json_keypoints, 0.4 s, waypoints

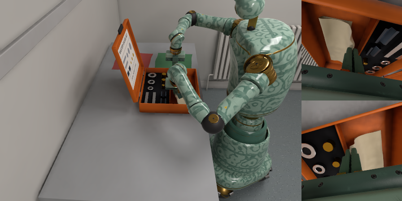R 477 -101 96, 1 0 -100, -100 0 -1, 2. L 464 116 88, 0 -47 -88, 100 1 0, 2. Base. Camera 473 1160 861, 10 -78 -62, -99 -10 -2
{"right": {"points": [476.2, -101.4, 215.9, 488.2, -101.3, 96.0, 466.3, -101.4, 95.8]}, "left": {"points": [463.6, 172.3, 193.9, 475.1, 115.8, 88.1, 452.8, 115.7, 88.1]}, "base": [0.0, 0.0, 0.000]}

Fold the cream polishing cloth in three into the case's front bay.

{"right": {"points": [477.4, -101.3, 214.5, 488.6, -101.1, 94.6, 468.6, -101.2, 94.4]}, "left": {"points": [464.7, 172.0, 192.6, 475.2, 115.6, 86.7, 455.2, 115.5, 86.7]}, "base": [0.0, -0.1, 0.000]}
